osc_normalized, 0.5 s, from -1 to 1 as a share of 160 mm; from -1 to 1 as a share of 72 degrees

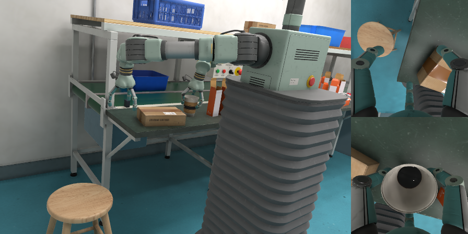R 587 -23 857, 20 7 -98, -17 -98 -10, 78, tips 0 -49 147, 41 23 146, -40 22 146. L 578 395 878, 12 -7 -99, 73 -67 13, 122, tips 0 71 147, 59 -34 147, -59 -34 147. Camera -662 987 1256, 77 -56 -29, -56 -82 12

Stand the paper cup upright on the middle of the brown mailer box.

[0.000, 0.000, 0.000, 0.000, 0.000, 0.000, -0.06, 0.000, 0.035, 0.000, 0.003, 0.009, -0.001, 0.018, -0.008, -0.001, 0.000, 0.002, 0.000, -0.004, -0.002, 0.000, -0.78, 0.000, 0.003, -0.003, -0.003, -0.002, -0.003, -0.001, -0.003, 0.002]
